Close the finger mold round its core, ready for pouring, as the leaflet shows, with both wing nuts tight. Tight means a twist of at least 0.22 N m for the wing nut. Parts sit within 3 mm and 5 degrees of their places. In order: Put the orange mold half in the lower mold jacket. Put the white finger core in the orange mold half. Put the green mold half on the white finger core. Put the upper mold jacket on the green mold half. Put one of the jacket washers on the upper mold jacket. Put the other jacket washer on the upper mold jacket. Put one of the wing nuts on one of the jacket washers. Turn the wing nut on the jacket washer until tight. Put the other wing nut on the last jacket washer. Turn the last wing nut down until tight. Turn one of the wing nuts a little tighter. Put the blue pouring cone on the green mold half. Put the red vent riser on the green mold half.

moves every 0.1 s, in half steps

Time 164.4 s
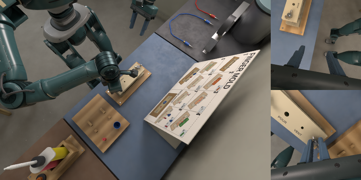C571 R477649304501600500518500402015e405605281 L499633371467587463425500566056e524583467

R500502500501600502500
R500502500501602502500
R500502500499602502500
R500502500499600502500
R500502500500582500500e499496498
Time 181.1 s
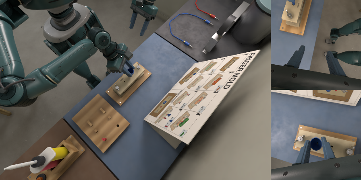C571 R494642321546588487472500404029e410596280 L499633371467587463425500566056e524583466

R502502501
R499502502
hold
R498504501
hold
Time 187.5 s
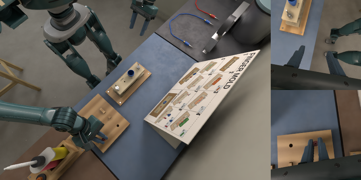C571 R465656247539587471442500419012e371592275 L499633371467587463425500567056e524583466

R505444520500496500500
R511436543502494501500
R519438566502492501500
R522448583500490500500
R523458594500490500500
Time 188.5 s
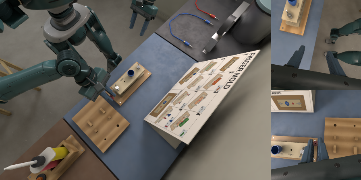C571 R476634290544587478456500410012e381588273 L499633371467587463425500567056e524583466

R526500597500490500500
R524510590500490500500e562514507
R520520576502492501500e557512510
R515526563502494501500
R512532545500494500500
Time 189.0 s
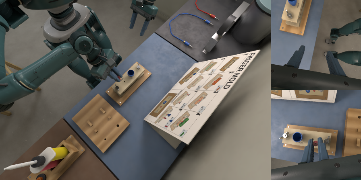C571 R481638311545587482463500407012e396592275 L499633371467587463425500567056e524583466

R509532527
R502520513500498500500
hold
hold
hold
R502500499
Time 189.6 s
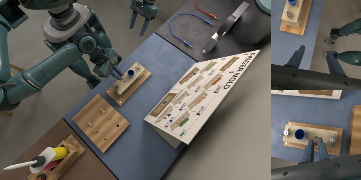C571 R482642314545587483464500407012e398595276 L499633371467587463425500567056e524583466

R505500497
R507502496
R509502496
R511502497
R512502495
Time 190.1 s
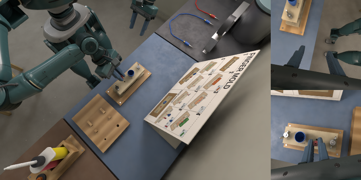C571 R484642313545587483464500407012e399595277 L499633371467587463425500566056e524583466

R509504496
R509506498
R507508498
R503506497
R501504498
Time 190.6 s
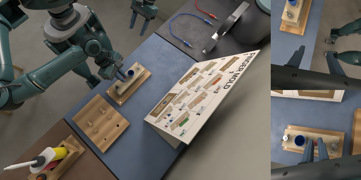C571 R486644312545587483464500407012e400596277 L499633371467587463425500566056e524583466

R500502500
R499502502
hold
R498502501
hold
R499500498
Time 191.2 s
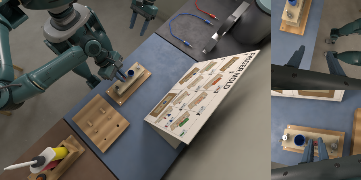C571 R486644312545587483464500407012e400596277 L499633371467587463425500566056e524583466

hold
R501502498
R501506498
R500508500
R500510500
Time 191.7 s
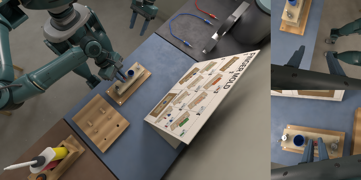C571 R486645312545587483464500407012e400597277 L499633371467587463425500566056e524583466

R500510500
R500508500
R500508500
R500512500
hold
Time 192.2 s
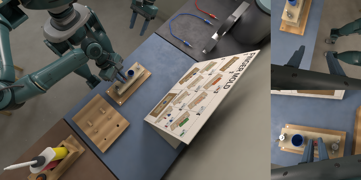C571 R486648312546587483464500407012e400598277 L499633371467587463425500567056e524583466

R500504500
hold
hold
R500500500
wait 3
R500500500500500500512
hold
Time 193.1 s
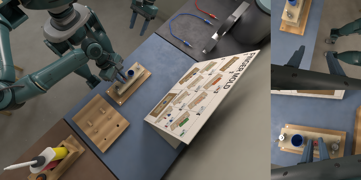C571 R486648312545587483464500407019e400598277 L499633371467587463425500567056e524583466

hold
hold
R500494500
R500480500
R498464491
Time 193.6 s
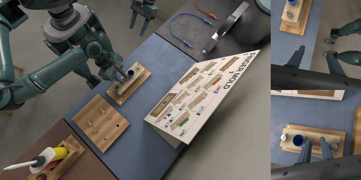C571 R486645312545587483464500407024e400597277 L499633371467587463425500566056e524583466

R492454471
R481452449
R475462428501500498500
R472472415
R469480410
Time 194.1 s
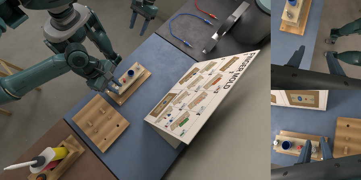C571 R480635295546587483464500407024e388590274 L499633371467587463425500567056e524583466

R469486410
R472490415499500498500e442476498
R474494424e452482501
R477496433
R480500445
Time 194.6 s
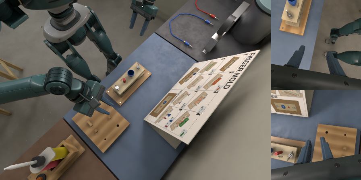C571 R473633274547587482464500407024e373586273 L499633371467587463425500566056e524583467

R485502456
R490504470
R496504484
hold
R500500500
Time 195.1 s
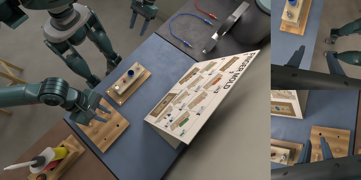C571 R471633268547587482464500407024e370586274 L499633371467587463425500566056e524583466

hold
hold
hold
hold
hold
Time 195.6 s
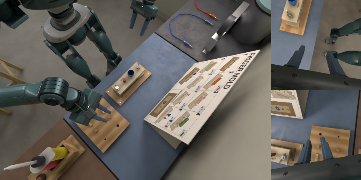C571 R471633268547587482464500407024e370586274 L499633371467587463425500566056e524583466

hold
hold
hold
hold
hold
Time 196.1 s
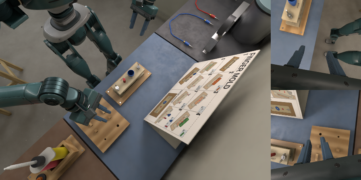C571 R471633268547587482464500407024e370586274 L499633371467587463425500567056e524583466

done
